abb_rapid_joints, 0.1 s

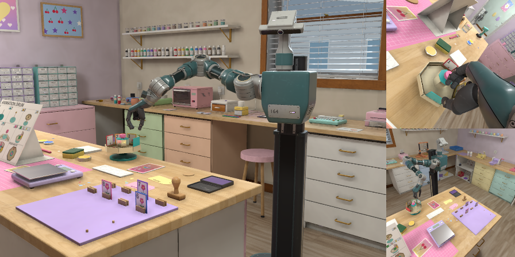R joints 57 122 -74 114 57 -68 93, 250 -641 160, 0 -7 -100, 10 -99 7, 26, tips 15 26 124, 24 67 125, 7 68 125, -10 41 64, -22 39 57. Torso joints 630. Base. Camera 1744 473 459, -87 -47 -16, -48 88 0
MoveAbsJ [57.2,122.4,-74.0,114.5,56.8,-68.4,92.6], vmax, fine, tool0;
g_MoveTo 25.9;
Set_thumb [15.5,26.5,124.2];
Set_index [23.7,67.2,125.1];
Set_middle [6.6,67.7,125.1];
Set_ring [-9.9,40.7,64.2];
Set_little [-21.6,39.3,57.2];
Set_torso [629.8];
Set_base [0.0,0.0,0.0];

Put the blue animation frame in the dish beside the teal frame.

MoveAbsJ [57.2,123.0,-71.9,114.2,58.6,-69.5,90.7], vmax, fine, tool0;
g_MoveTo 26.2;
Set_thumb [15.4,26.6,124.2];
Set_index [23.7,67.5,124.8];
Set_middle [6.5,67.7,125.1];
Set_ring [-10.0,41.0,65.6];
Set_little [-21.6,39.3,59.3];
Set_base [-0.1,0.0,0.0];
